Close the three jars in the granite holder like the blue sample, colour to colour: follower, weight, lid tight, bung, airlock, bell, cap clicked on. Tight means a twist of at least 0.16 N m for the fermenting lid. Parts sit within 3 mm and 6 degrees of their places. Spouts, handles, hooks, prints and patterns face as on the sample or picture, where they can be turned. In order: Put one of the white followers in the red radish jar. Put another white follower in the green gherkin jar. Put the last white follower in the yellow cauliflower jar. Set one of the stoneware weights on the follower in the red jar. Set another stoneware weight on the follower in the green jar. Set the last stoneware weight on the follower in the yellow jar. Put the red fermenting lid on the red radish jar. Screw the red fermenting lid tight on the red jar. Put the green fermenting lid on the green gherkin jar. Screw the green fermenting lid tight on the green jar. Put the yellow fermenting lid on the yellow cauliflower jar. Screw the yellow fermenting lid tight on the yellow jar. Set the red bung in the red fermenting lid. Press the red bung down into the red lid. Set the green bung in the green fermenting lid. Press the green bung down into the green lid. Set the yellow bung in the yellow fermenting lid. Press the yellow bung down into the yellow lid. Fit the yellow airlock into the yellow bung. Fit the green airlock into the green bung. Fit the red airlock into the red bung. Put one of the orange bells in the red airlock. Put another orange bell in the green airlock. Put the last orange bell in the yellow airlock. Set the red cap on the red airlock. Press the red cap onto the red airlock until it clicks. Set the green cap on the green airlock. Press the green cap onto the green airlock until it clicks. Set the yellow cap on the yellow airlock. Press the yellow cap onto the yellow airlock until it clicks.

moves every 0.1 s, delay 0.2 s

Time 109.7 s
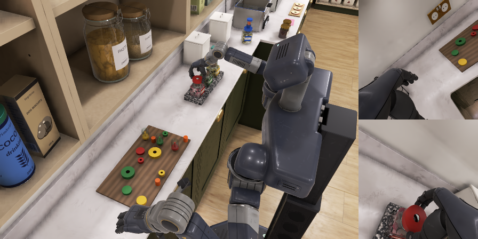C543 R524727579499600500437500577053t515512624i524580625m506580625r490543556l478542551e616695543 L474696347500600500590500456096t515512623i521394624m504394625r487393622l472396602e537704310

R502500499500549499500
R502500499500543499500
R501500499500534500500e466496503
R501500499500522500500
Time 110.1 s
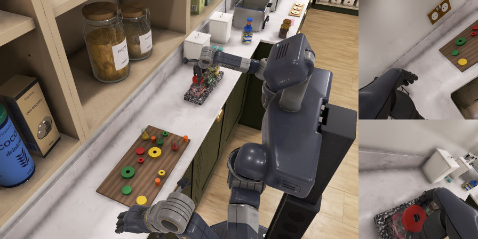C543 R524727579500600500503500600053t515512625i524580625m506580625r490543556l478542551e601692546 L474696347500600500590500456096t515512623i521394624m504394625r487393622l472396602e537704310

hold
hold
Rt502512499i499494500
Rt501506500i499497500m500497500
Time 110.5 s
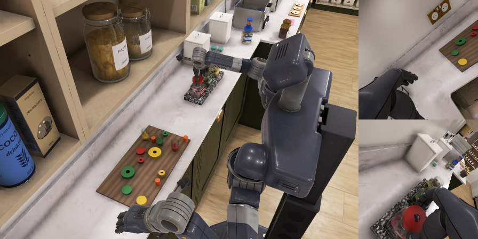C543 R524727579500600500522500598053t515512625i524580625m506580625r490543556l478542551e596691547 L474696347500600500590500456096t515512623i521394624m504394625r487393622l472396602e537704310

Rt499500500i500500499m500501500
R501500500t499498500i500501500m500502500
R501500500500499500500t500497500i500503500m500503500
R501500500500489500500t500496500i500504500m500504500
R501499500500476500500t500495500i500506500m500506500r500499502l500499502
R502499500500464500500r500499503l500499503e534502497
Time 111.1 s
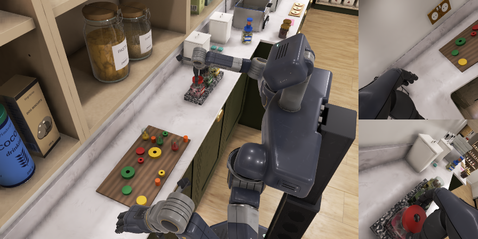C543 R524727579500600500515500599060t515509625i524583625m506584626r490543556l478542551e598692547 L474696347500600500590500456096t515512623i521394624m504394625r487393622l472396602e537704310

R502499499500455501500t500498500r500498507l501498506
R502500499500451501500r500499506l500499504e537505492
R501500499500451500500
R500499500500452501500r500500502l500500502e520501494
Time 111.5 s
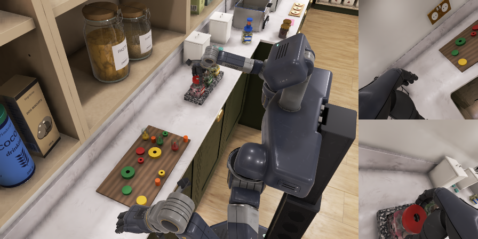C543 R525728578500600500452500588068t515505625i524588625m506588625r490540562l478540556e614693544 L474696347500600500590500456096t515512623i521394624m504394625r487393622l472396602e537704310

R500499500500454501500r500500502
R501499500500455501500
R501499500500455501500r500500502l501500501
R501499500500454500500e479499506
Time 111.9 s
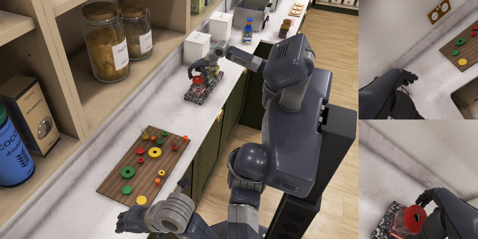C543 R524727578500600500406500535068t515505625i524588625m506588625r490541565l478540558e619695542 L474696347500600500590500456096t515512623i521394624m504394625r487393622l472396602e537704310

R501499500500451500500l500500501
R500499500500450501500l500499501
R500500498500450500500e454481509
R501499499501456500500
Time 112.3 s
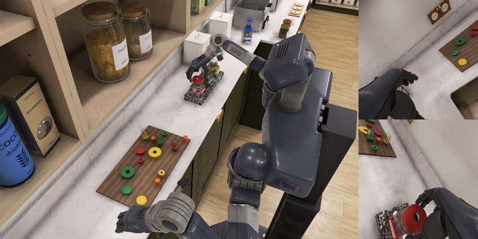C543 R524727578500600499411500455068t515505625i524588625m506588625r490540566l479539559e606694546 L474696347500600500590500456096t515512623i521394624m504394625r487393622l472396602e537704310

R501498500501466501500i500498500m500499500
R501499500500479500500t500504500i500494500m500495500e471485500
hold
R502499500501498500500t500504500i500494500m500495500
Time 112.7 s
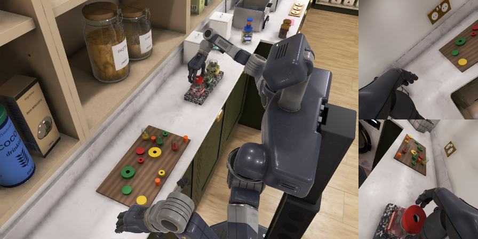C543 R524727578500600499438499422065t515506625i524586625m506587626r490540566l479539559e589685547 L474696347500600500590500456096t515512623i521394624m504394625r487393622l472396602e537704310

Rt500504500i500495500m500495500
Rt500504500i500499500m500495500
R501500500500501500500t500504500m500498500
R501500500500508500500t500501500i499498500
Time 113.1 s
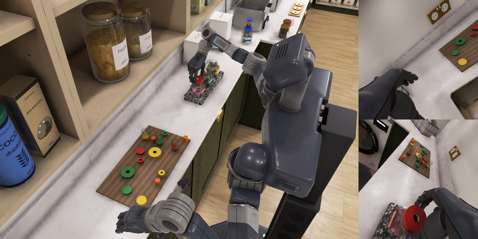C543 R524727578500600500439500420056t515510625i524581625m506581626r490540566l479539559e589685547 L474696347500600500590500456096t515512623i521394624m504394625r487393622l472396602e538704310

R502500500500519500500t500505500i499496500m500497499r500500499l500500499
R502500499500531500500t501510500i499494500m500495499r500500497l501500497
R502500500500542500500t501511499i499493500m500494499e547516495
R502500500500548500500t502511499m500493499r500500497l501501497
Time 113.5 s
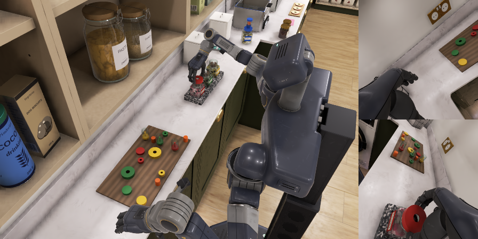C543 R524727578500600500420500440054t514511625i524581625m506580625r490540565l479539558e598689547 L474696347500600500590500456096t515512623i521394624m504394625r487393622l472396602e538704310

R502500499500550500500i499492499r500500497l501500497e542508491
R501500499500549501500l500500498
R501500499500546501500r499500497l500500498
R501500499500544500500
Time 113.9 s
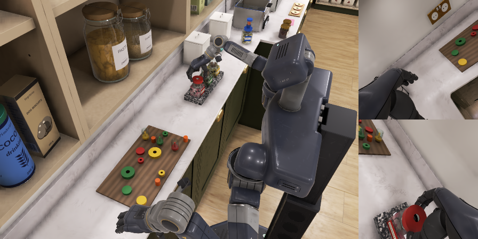C543 R524727579500600500400500510053t515512625i524580625m506580625r491540561l479539555e617693543 L474696347500600500590500456096t515512623i521394624m504394625r487393622l472396602e537704310

R501500499500543500500t502511499r500501497l500501498
R501500499500544500500
R501500498500545499500
R501500498500547499500r500501498l500501499
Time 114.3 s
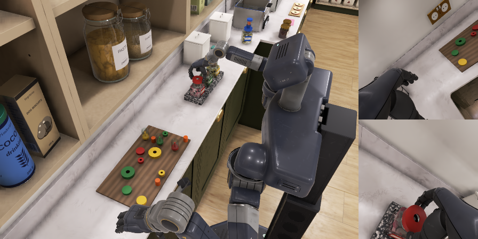C543 R524727579500600499428500569053t515512624i524580625m506580625r490541558l479540552e619689543 L474696347500600500590500456096t515512623i521394624m504394625r487393622l472396602e537704310

R501500499500549500500e464492509
R501499499500549499500
R501499499500541499500r499501499l500501499e458493506
R500499498501531499500
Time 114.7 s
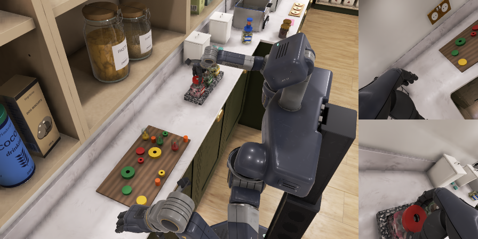C543 R524728579499600499492501600053t515512624i524580625m506580625r490542556l478541551e605687547 L474696347500600500590500456096t515512623i521394624m504394625r487393622l472396602e538704310

R501499498501518499500
R501499499
hold
hold
